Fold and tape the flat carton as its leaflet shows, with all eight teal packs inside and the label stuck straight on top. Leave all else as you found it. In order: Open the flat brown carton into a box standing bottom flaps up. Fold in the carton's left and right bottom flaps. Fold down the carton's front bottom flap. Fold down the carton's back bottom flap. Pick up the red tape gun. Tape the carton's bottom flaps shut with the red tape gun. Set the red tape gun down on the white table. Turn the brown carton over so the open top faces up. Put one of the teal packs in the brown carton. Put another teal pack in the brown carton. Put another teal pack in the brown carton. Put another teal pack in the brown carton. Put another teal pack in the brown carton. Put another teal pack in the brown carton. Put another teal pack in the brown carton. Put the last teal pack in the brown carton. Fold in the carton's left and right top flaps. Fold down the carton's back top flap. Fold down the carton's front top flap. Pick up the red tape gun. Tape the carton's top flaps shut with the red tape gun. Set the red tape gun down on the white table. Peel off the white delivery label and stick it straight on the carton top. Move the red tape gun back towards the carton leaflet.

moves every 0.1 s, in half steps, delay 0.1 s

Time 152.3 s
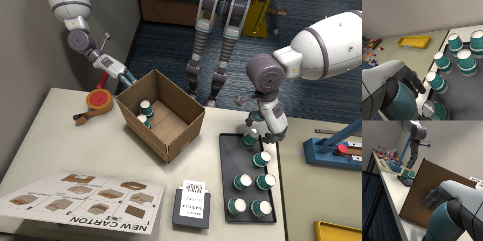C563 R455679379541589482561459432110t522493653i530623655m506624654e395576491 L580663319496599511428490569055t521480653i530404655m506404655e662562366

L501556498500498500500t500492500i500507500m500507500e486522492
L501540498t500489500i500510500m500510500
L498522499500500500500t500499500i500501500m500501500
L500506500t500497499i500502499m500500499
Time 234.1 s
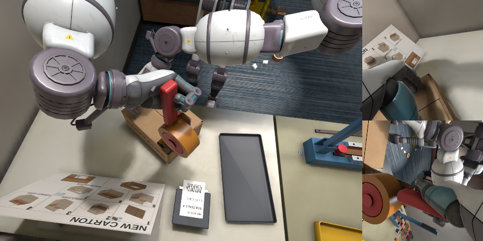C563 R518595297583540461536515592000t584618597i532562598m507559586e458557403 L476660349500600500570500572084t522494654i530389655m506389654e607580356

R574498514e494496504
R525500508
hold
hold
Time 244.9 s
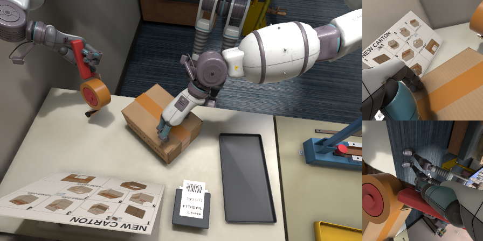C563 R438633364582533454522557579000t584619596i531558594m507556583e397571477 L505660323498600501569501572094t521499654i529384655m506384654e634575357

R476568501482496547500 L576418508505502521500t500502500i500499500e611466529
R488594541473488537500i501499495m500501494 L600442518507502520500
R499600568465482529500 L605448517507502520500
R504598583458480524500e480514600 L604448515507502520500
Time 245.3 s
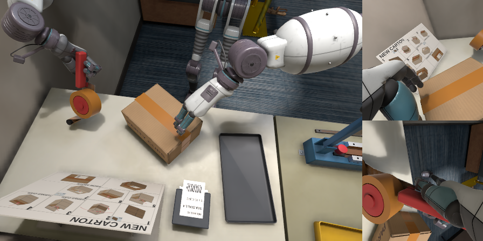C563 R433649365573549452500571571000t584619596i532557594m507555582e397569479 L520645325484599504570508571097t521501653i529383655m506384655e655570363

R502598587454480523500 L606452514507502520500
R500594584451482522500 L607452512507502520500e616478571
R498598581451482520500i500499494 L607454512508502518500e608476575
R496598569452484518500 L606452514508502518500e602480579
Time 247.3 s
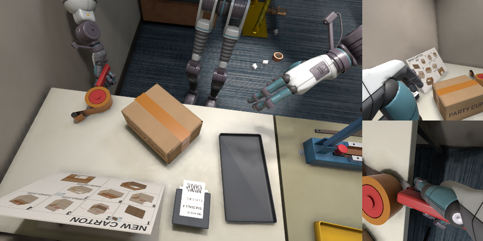C563 R432695395574526437463593495000t585618597i531557594m507555582e395583518 L570620332453587514567524571097t521501653i529383655m506384655e708564403

hold
R500502500i500499495
Ri500503506m500502510
Ri501521526m500520540
Ri502538533m500545553
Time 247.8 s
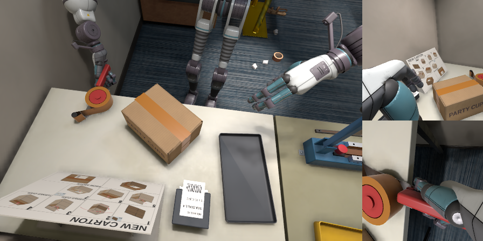C563 R433696395574526437463593495000t585618597i531557595m507555583e395583518 L570620332453587514567524571097t521501653i529383655m506384655e708564403

Ri502538526m500543540
hold
Ri500511503m500514503
hold
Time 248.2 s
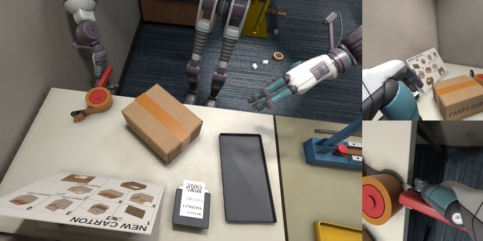C563 R433696395573526437463593496000t583618598i533597629m507598636e395583518 L570620332453587514567524571097t521501654i529383655m506384655e708564403

R497500501
R487500506
R471500512501502503500
R453498520503502503500
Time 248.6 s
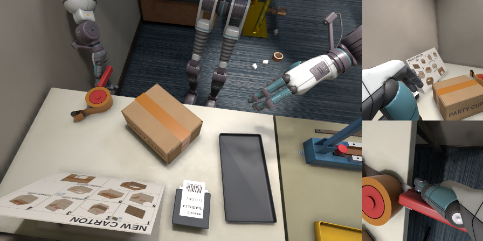C563 R432696396574526437463593496000t583618598i533601630m507605637e395583519 L570620332453587514567524571097t521501653i529383655m506384655e708564403

R440494528503502503500
R429472532503502503500
R431444529503502503500
R451412515
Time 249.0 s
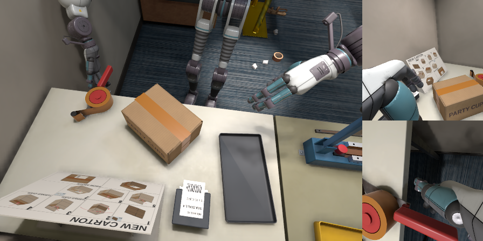C563 R420693401572529437461592498000t583618598i533601630m507605637e395580524 L570620332453587514567524571097t521501653i529383655m506384655e708564403

R480392503
R496382494
R498388493
R502428494
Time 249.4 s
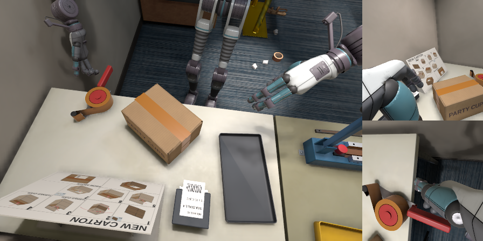C563 R413673402571530436460592499000t583618598i533601630m507605637e396571535 L570620332453587514567524571097t521501653i529383655m506384655e708564403

R501472496
hold
R498502499
R500500500500500500500
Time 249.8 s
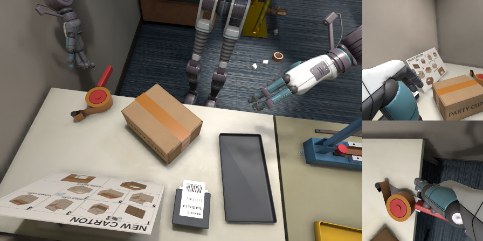C563 R413663402571530437460592499000t583618598i533601630m507605637e396568538 L570620332453587514567524571097t521501653i529383655m506384655e708564403

hold
L502498501
hold
R500502500 L500498500
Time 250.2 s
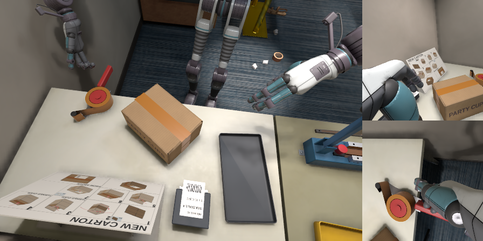C563 R413663402571531437460592499000t583618598i533601630m507605637e396568538 L570620332453587514567524571097t521501654i529383655m506384655e708564403

hold
hold
hold
Rt503497502i500501502m500499500
Rt514474518i497506513m500489497
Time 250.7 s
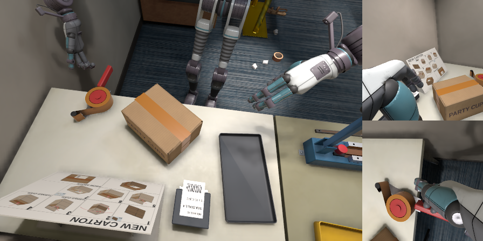C563 R413663402571530437460592499000t583618598i533601630m507605637e396568538 L570620332453587514567524571097t521501653i529383655m506384655e708564403

Rt507436541i493517522m500468485
Rt473403552i493521520m501457468
Rt430396536i492516509m501465466
Rt438429516
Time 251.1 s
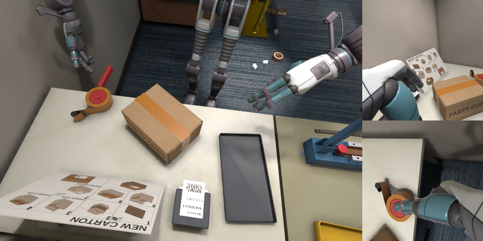C563 R413664402571531437460592499033t581541647i526623654m507567614e396568538 L570620332453587514567524571097t521501653i529383655m506384655e708564403

Rt458463499i496505499m501495489
Rt485486496i499504499m501497493
Rt492495498m501497495
hold
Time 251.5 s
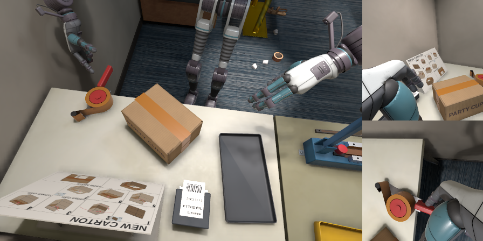C563 R413663402571531437460592499085t524487652i522630653m508556595e396568538 L570620332453587514567524571097t521501653i529383655m506384655e708564403

R507498492502506494500t498505501i500498501
R536490469508522475500t499509502i499494502m500500499
R565480444513536456500t500512501i500491502
R582476429516542448500t500512500i500490501e491514451
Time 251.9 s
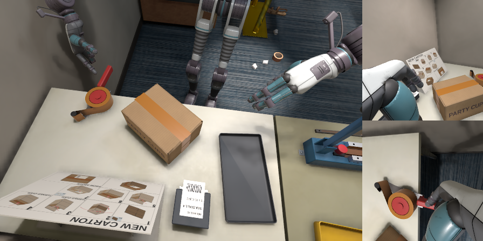C563 R418662398567525430471596506077t521493653i521626654m509554593e396569536 L570620332454587514567524571097t521501653i529383655m506384655e708564403

R586474424519544447500t500510500i500490500
R590468417520544450500t500509500i500491500
R596468415523544451500t500510500i500490500
R599464412525542454500t500511500i500490500
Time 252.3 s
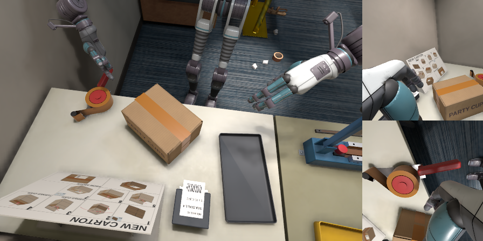C563 R435656380549513414512597522056t522506654i522612655m509554593e394572525 L570620332454587514567524571097t521501653i529383655m506384655e708564403

R600462410525540458500t500510500i500490500e496504402
R600464410525536465500t500510500i500490500
R598462409525532469500t500509500i500489500
R598462408525530473500t500508500i500489500
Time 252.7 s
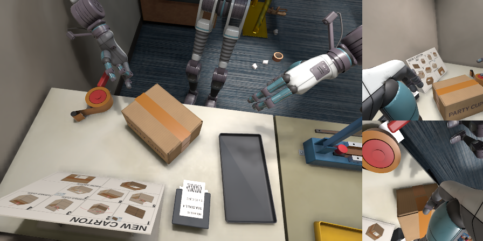C563 R455648361528518406545584530037t522519653i522599655m509554593e393574505 L570620332454587514567524571097t521501653i529383655m506384655e708564403

R599464406526528478500t500509500i501489500
R600470404524524483500t500509500i501489500e530478357
R599480401523522490500t500510500i501494500e541478353
R598490399521518495500t500503500i501494500e555484350
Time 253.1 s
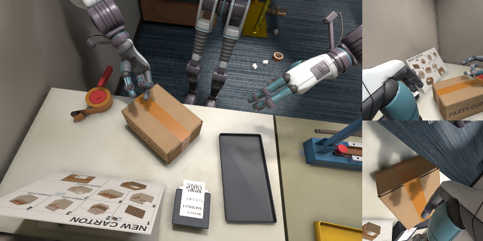C563 R475642341514531406562571533020t521530654i523585655m509554593e397571478 L570620332454587514567524571097t521501653i529383655m506384655e708564403

R596504398522516500500t500504500i500497500e568492348
R595510395519514507500t500503499i500494499e580490351
R596518398516514513500t501512497i502487497m500500497e594490352
R596524398514512518500t500502499i500498499m499500500e608490355
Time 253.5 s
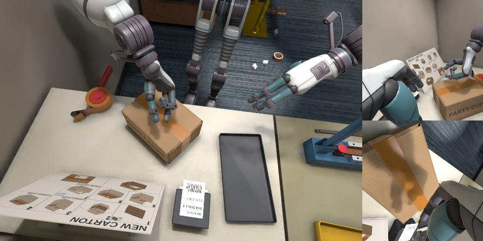C563 R494643320503544410564568536012t522535653i523580654m509554593e411568446 L570620332454587514567524571097t521501653i529383655m506384655e708564403

R594522397513510522500t499498501i499504501m500500501e623488361
R592528401511506528500m500500502
R587534405508506535500t500497501e643522386
R575566418505504541500t500499500e649542399
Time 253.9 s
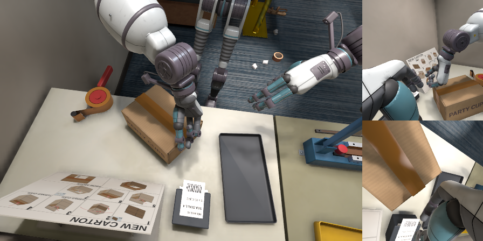C563 R513648298490551415554575538012t521535653i523580655m509554593e436566418 L570620332454587514567524571097t521501654i529383655m506384655e708564403

R561594432502504544500i500501500
R535604454498502544500
R516600476496500543500
R501588492496500537500
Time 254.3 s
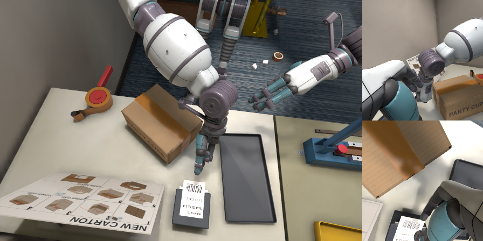C563 R523666285473546416530587538013t521535653i523581655m509554593e465575400 L571620331454587514567524571097t521501653i529383655m506384655e709564403

R498570499497500529500
R496540500498500516500
hold
R496504500
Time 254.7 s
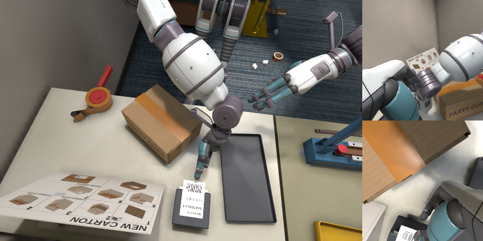C563 R523677284466539414515592536013t521535653i523581655m509554593e479582396 L570620332454587514567524571097t521501653i529383655m506384655e709564403

hold
hold
hold
R492502482
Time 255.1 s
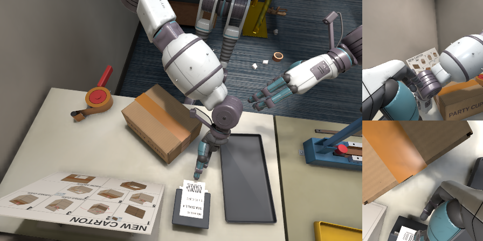C563 R523678285466539415515592536013t521535653i523581655m509554593e479583397 L570620332453587514567524571097t521501653i529383655m506384655e709564403

R486504464500502500500t500502500i500498500
R485506462t500505500i500495500e530508495
R491506473t500505500
R496500483t500505500i501495500
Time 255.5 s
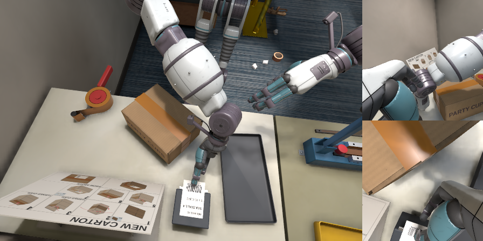C563 R520679278465539415515592536008t521538653i523578655m509554593e483584396 L570620332454587514567524571097t521501653i529383655m506384655e709564403

Rt500504500i501495500
Rt500504500i501495500
Rt500504500i500495500
Rt500504500i500495500
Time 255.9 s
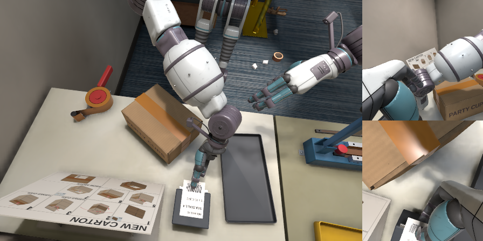C563 R520679277465539415515592536000t522543653i524572655m509554593e484585396 L570620332453587514567524571097t521501654i529383655m506384655e708564403

Rt500505500i501495500
Rt500505500i501494500
Rt500505500
Rt500502499i500497499
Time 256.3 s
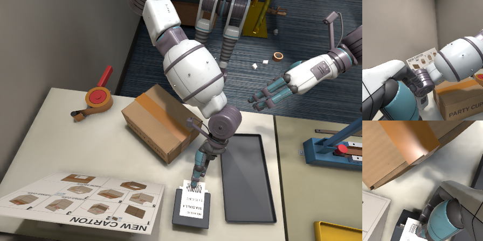C563 R520679277465539415515592536000t522547654i525567656m509554593e484585396 L570620332453587514567524571097t521501653i529383655m506384655e708564403

Rt500509496i501491496m500500497
Rt501515494i502486494m500499496
Rt502519493i502488494
R499500502i502491496m500500496
